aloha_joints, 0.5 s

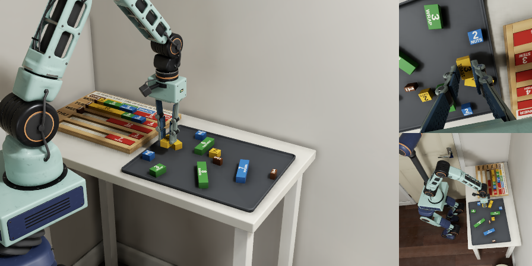R joints 4 25 6 113 -3 42 -10, 470 7 71, 0 1 -100, -24 97 1, 25. Torso joints 303. Base. Camera -548 -1069 845, 65 60 -46, 69 -73 1
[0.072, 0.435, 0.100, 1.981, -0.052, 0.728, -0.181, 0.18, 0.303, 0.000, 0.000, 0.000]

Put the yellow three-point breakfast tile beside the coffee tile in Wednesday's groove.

[-0.258, 0.437, 0.020, 1.925, -0.008, 0.783, 0.530, 0.10, 0.303, 0.000, 0.000, 0.000]
